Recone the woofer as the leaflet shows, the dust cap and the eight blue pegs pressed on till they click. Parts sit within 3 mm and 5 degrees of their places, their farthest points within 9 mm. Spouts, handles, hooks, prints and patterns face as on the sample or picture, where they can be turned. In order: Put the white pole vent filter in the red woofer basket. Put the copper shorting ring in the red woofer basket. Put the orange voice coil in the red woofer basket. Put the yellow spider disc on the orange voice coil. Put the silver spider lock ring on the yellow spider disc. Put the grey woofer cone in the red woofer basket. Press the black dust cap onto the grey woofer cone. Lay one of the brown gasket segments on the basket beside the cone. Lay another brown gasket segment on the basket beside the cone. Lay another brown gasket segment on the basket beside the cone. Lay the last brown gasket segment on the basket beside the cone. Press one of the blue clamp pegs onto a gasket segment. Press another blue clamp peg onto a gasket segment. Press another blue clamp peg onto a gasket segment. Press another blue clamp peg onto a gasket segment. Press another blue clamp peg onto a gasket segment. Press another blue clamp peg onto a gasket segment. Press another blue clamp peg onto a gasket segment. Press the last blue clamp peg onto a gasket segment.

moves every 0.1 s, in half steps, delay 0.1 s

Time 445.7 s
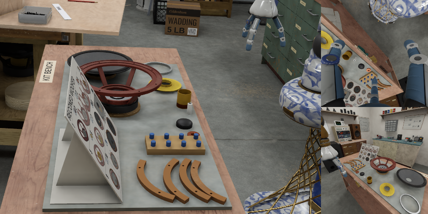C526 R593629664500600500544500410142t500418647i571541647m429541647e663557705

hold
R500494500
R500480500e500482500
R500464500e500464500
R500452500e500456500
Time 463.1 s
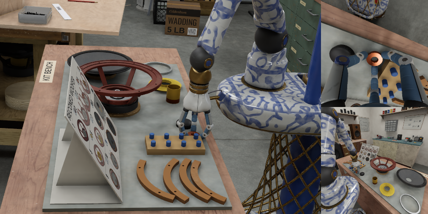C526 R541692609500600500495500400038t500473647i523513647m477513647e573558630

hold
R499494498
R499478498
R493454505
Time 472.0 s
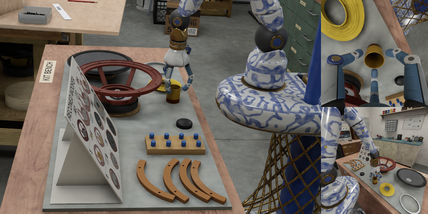C526 R526682675500600500552500414061t500461646i533519646m467519646e568550663

hold
hold
Rt500502500i498499500m502499500
Rt500508500i493496500m507496500
Rt500503500i498499500m501499500
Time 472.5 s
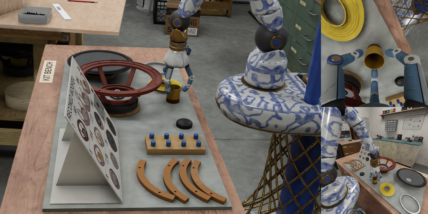C526 R525682675499600500552500414060t500462646i533519646m467519646e568551663

Rt500504499i494497499m505497499
Rt500502500i499500500m501500500
Rt500504500i496498500m504498500
hold
Rt500499500i497498500
Rt500502499
Rt500506498i494496498m506496498
Rt500510497i490494496m510494496
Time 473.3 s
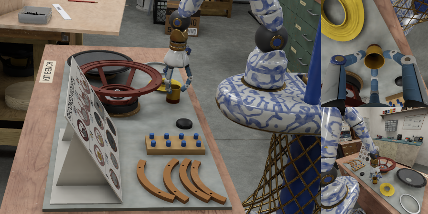C526 R525682675499600500552500414048t500467646i527516647m472516646e568551664

hold
R500496500m510494497
R500486500
R500470500
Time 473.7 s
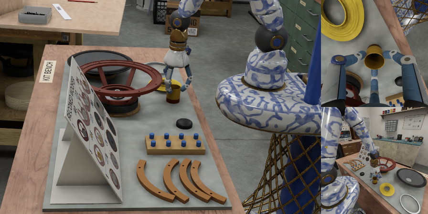C526 R525681675499600500552500414045t500469646i526515646m473515646e569550664

R500448500
R500428500
R497412499
R490402498
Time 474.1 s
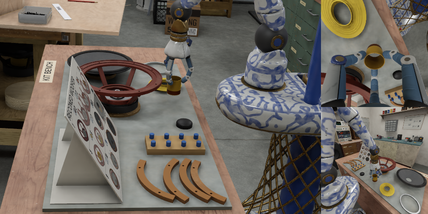C526 R525671675499600500552500414045t500469646i526515646m473515646e578547664

R480402493
R469408487
R445426477
R427450470
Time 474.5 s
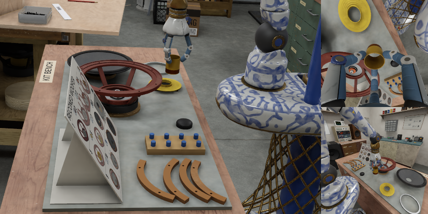C526 R522650674499600500552501414045t500469646i526515646m473515646e590543667

R412482465
R407506463500502500500
R408526460
R411538463e414540464
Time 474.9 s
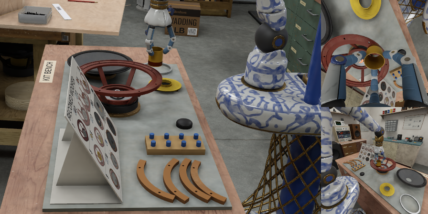C526 R504645667500600500551500414045t500469646i526515646m473515646e577547662

R415550466
R420558468
R427562470
R435560475
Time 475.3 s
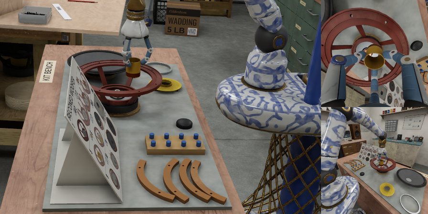C526 R486654659500600500551500414045t500469646i526515646m473515646e559557656

R456552482
R474540489
R490522496
hold
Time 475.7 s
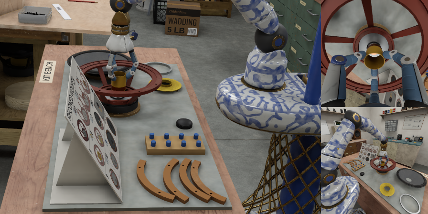C526 R476666655500600500551500414045t500469646i526515646m473515646e548566653

hold
hold
R501502502
R501506502499500503500
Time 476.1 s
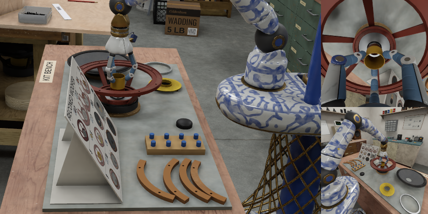C526 R475666655499600500551500414045t500469646i526515646m473515646e548566653

R501510502
R502510499
R502510499
R500510500
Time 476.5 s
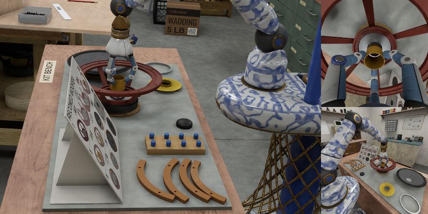C526 R475668655498600500551501414045t500469646i526515646m473515646e548566653

R500512500
R500512500
R500510500
R500510500
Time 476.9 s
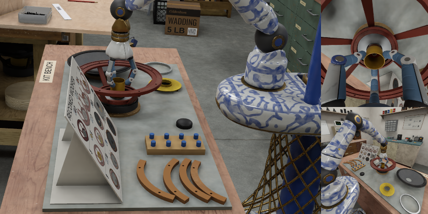C526 R476671655498600500551501414045t500469646i526515646m473515646e547567653

R500510500
R500510500
R501510502
R501510502
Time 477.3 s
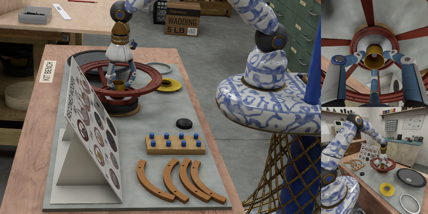C526 R475673655498600500551501414045t500469646i526515646m473515646e546568653

R500510500
R500512500
R500510500
hold
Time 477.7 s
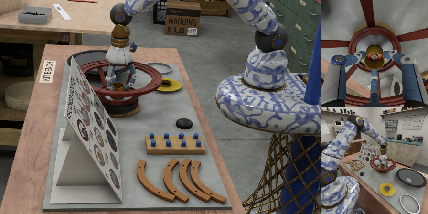C526 R475675655498600500551501414045t500469646i526515646m473515646e545569653

hold
Rt500506499i493495498m508496497
R500498500t500502499i498498499m503499499
Rt500499500i501500500m499500500
R500496500t500499500i501501500m499501500
R500488500t500498500i501501500m498501500
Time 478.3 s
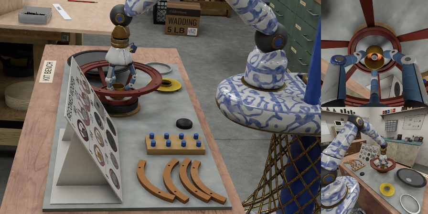C526 R475676655498600500551501414048t500468646i527515646m472516646e545569653

R501474502t500498500i502501500m498501500
R509454511t500494500i505503500m495503500
R519436525t500494500i506503500m495503500e534466510
R536434546i505503500e546458516
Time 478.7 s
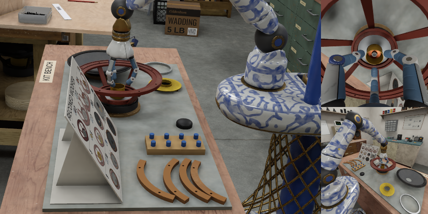C526 R477668656498600500551501414055t500464646i530517646m469518646e547566654

R551442561m497502500
R561456574
R563468580
R566480581501502497500
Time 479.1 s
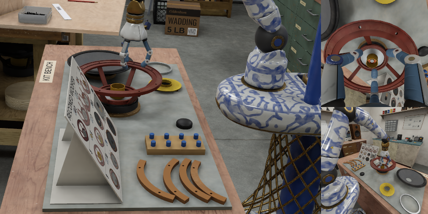C526 R488657670498600499551501414063t500461646i534520646m466520646e558556659

R569490582t500499500
R567502583
R566512581
R563524580
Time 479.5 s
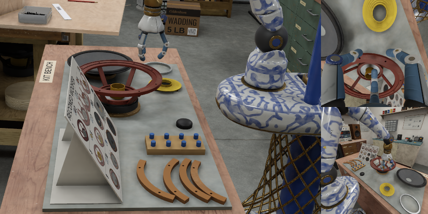C526 R502656688498600500550501413064t500460646i534520646m465520646e568550666

R561536574
R553556565
R544574553
R531586537
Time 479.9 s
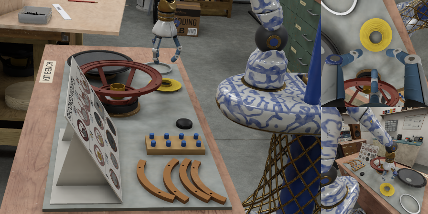C526 R515666703499600500550500413064t500460646i534520646m465520646e570550672

R518588523
R509572511502500499500
R504548505
R503524501
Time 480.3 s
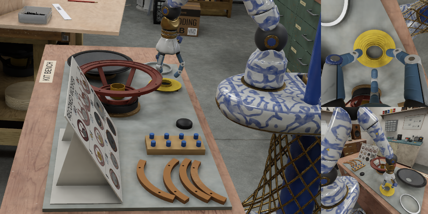C526 R518684708500600500550500413064t500460646i534520646m465520646e558557678

hold
hold
hold
hold
R500510500499502498500e494504511
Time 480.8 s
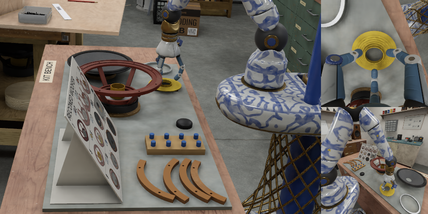C526 R519685708499600500550501413064t500460646i534520646m465520646e558557679

R499522498497502499500e489510520
R498526501497502499500e487514521
R500522500e490512517
R500512500e494506511
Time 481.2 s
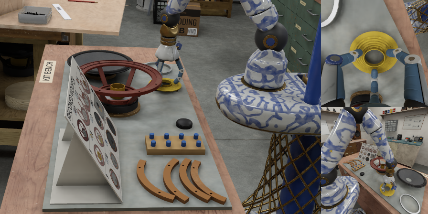C526 R518689708500600499549499413064t500460646i534520646m465520646e556559682

Re497502503
Rt500500501
Ri500500501
Rt500502501i498499501m502499501
Rt500507500i493496500m507496500
Rt500501500i498499500m501499500
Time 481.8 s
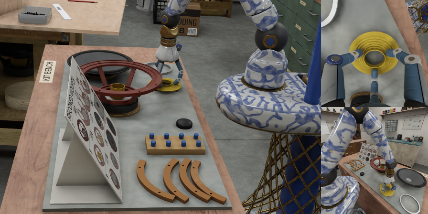C526 R518689708500600500549500413063t500461647i534520647m466520647e555559683

Rt500506499i493496499m506496499
Rt500508498i491494497m508495497
hold
Rt500507499i492495498m507496498
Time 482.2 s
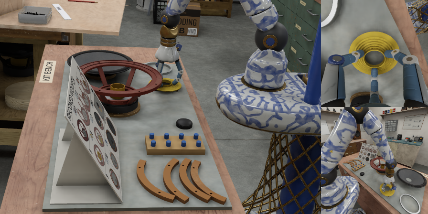C526 R518690708500600499549499413052t500465646i529517646m470517646e555559683

hold
hold
R500488500
R500470500
R499442498
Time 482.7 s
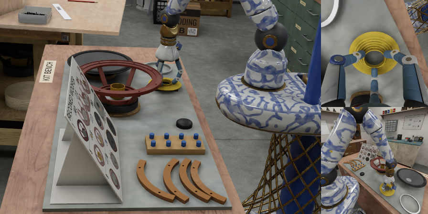C526 R518688708500600499549499413050t500467646i528517646m471517646e556559682

R496420495
R488406488
R480402478i493496498
R469408463
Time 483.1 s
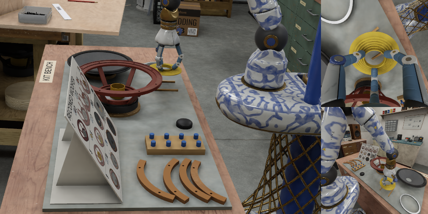C526 R517670706500600499549499413050t500467646i528517646m471517646e566552678

R457418449
R444440432500502500500
R437462422
R433482417
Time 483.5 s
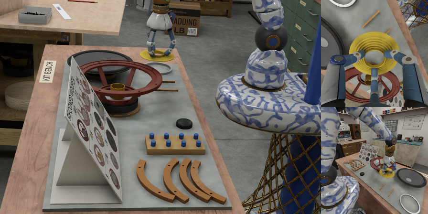C526 R507655694500600500548500412050t500467646i528517646m471517646e572549673

R433494417
R431504416e454524467
R432514415
R433526417
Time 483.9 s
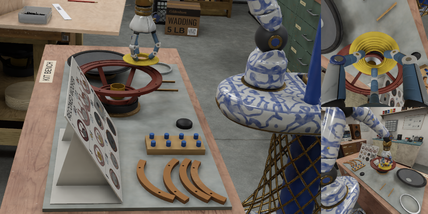C526 R492654675500600500548500412050t500467646i528517646m471517646e564552667

R437534422
R442544429
R449552439
R465552458
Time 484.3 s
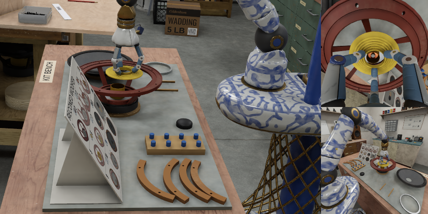C526 R478664657501600500548499412050t500467646i528517646m471517646e549563658

R483542481
R495524493
hold
hold
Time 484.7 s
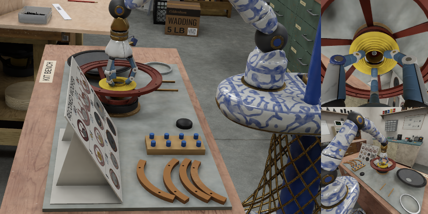C526 R475669655500600499548499412050t500467646i528517646m471517646e546567657

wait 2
R501500502
R501504502502500499500
R503508501i492497498m507497499
R503512501502500499500
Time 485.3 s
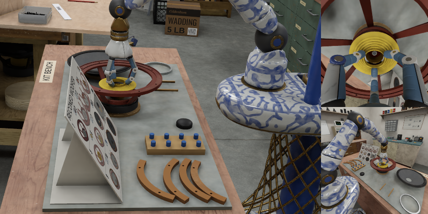C526 R475670655500600500548500412050t500467646i528517646m471517646e546567657

R501512502
R500510500
R500514500
R500516500
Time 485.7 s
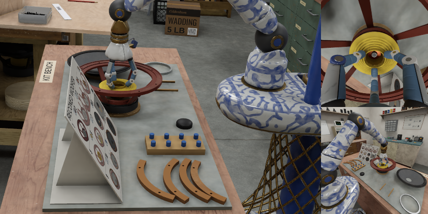C526 R476672655500600500548500412050t500467646i528518646m471517646e545567657

R500516500
R500516500
R500516500
R500516500
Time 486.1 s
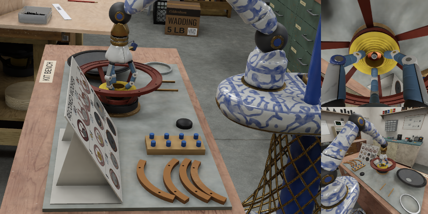C526 R476674655500600500548500412050t500467646i528518646m471517646e544568657

R500516500
R500516500i494495498m508498498
R500518500
R500518500
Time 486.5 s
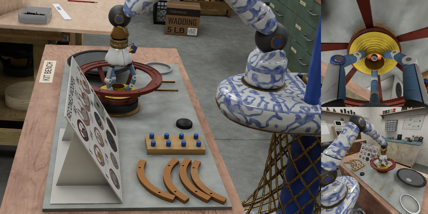C526 R476677655500600500548500412050t500467646i528518646m471517646e543570657

R500514500
hold
R500502500
Ri492497499m506496499
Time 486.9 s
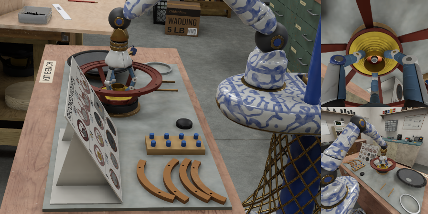C526 R475678655500600500548500412050t500467646i529517646m472518646e543570656

hold
hold
R500500500t500503499i496498499m504498499
Rt500501500i501500500m501500500
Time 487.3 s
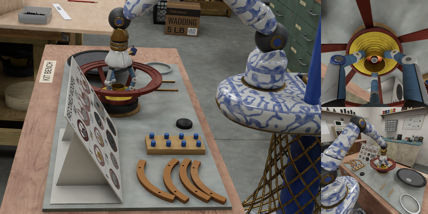C526 R475678655500600500548500412050t500467646i528518646m471517646e543570656

R501498502t500499500i502500500m500501500
R501496502t500498500i502500500m499501500
R500488500t500497500i502501500m498501500
R501476502t500497500i503501500m498502500
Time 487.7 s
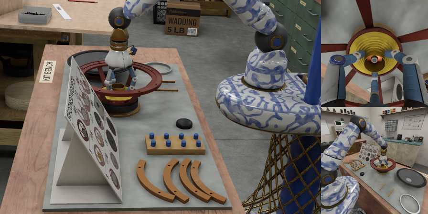C526 R476678655500600500548500412054t500466646i530518646m470518646e543570657

R502452510500502500500t500491500i508504500m493504500
R507432523500506500500t500486500i512507500m488507500
R517426547500516500500t500482500i515509500m484508500
R526432569500528500500t500482500i517510500m482509500e538464519
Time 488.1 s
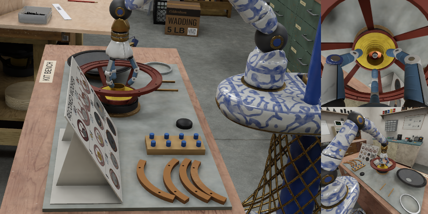C526 R476668657500600500546500411069t500457646i537521647m464522646e547566658

R530444583500540500500t500482500i517510500m482509500
R532458587500550500500t500483500i517510500m483510500
R531472591501556497500t500481500i517509500m483510500
R531480591501558497500i513507500m487508500
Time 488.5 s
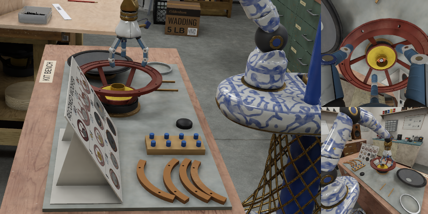C526 R483655676499600500514500401121t500432647i559534647m441534647e556557664

R532488593500558500500t500492500
R534494592500556500500t500494500
R534504592502556499500t500497500
R531512591502556499500t500499500
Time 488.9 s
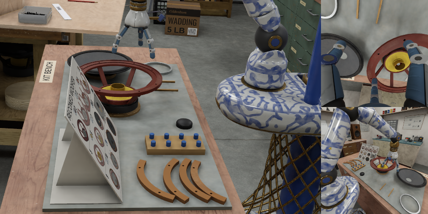C526 R490653694500600500476500403142t500420647i570540647m430541647e558556668

R532522588502556499500
R532530587500558500500e482512518
R531538585500558500500
R530542583502556499500
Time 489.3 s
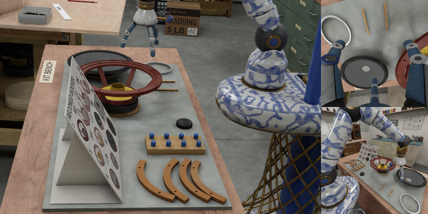C526 R497658713500600500438500422142t500419647i570540647m430541647e556557673

R528548579502556499500
R528552577503556501500
R528556579501554502500
R530558583501548502500
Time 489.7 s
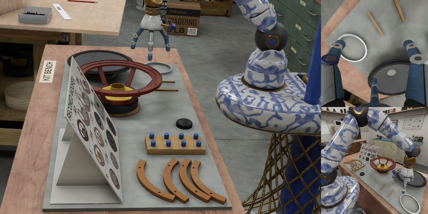C526 R503668731500600500411500455142t500419647i570540647m430541647e550563680

R529560581500536500500
R528560573502522499500
R520552552503510501500
R513538531
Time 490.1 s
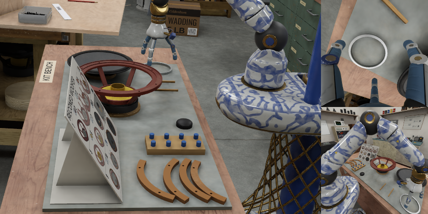C526 R509681748500600500402500481142t500419647i570540647m430541647e544572691

R505520513
R502506504500500500500
hold
hold
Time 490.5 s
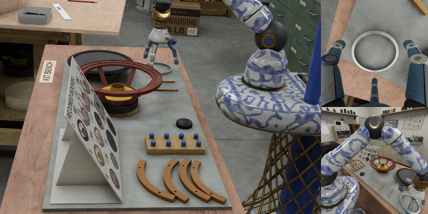C526 R510686752500600500402500482142t500419647i570540647m430541647e543575695

R497510499500502500500e491508495
R497520499
R497524499
R500522500
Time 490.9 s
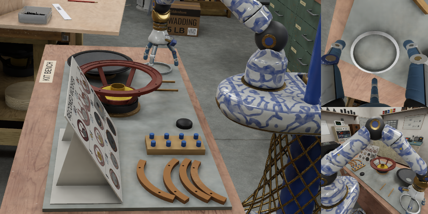C526 R510689752500600500401500484142t500419647i570540647m430541647e542577695

hold
R500504500
hold
hold
Rt500503500i498499500m502499500
